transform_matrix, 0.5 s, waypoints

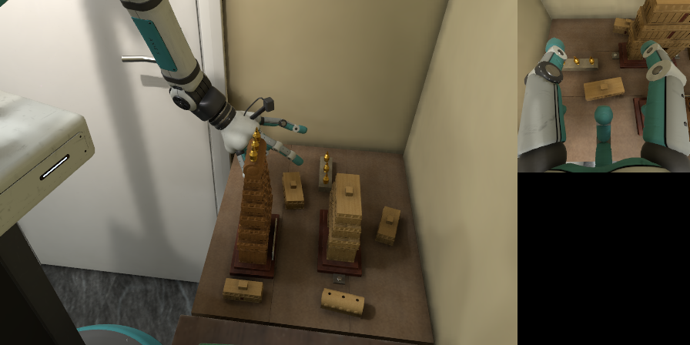R 345 537 103, 70 20 -68, -37 -72 -59, 112, tips 0 -93 146, 85 -28 146, 46 63 146, 12 -17 93, -74 -24 146. Base. Camera 623 -163 753, -31 67 -67, 91 42 0
matrix: 0.611 -0.368 0.700 0.345 -0.665 -0.719 0.202 0.537 0.429 -0.589 -0.684 0.103; gripper: 0.112; thumb: 0.000 -0.093 0.146; index: 0.085 -0.028 0.146; middle: 0.046 0.063 0.146; ring: 0.012 -0.017 0.093; little: -0.074 -0.024 0.146
base: 0.000 0.000 0.000

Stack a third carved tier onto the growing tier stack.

matrix: 0.614 -0.369 0.698 0.395 -0.664 -0.720 0.203 0.550 0.427 -0.588 -0.687 0.037; middle: 0.046 0.064 0.146
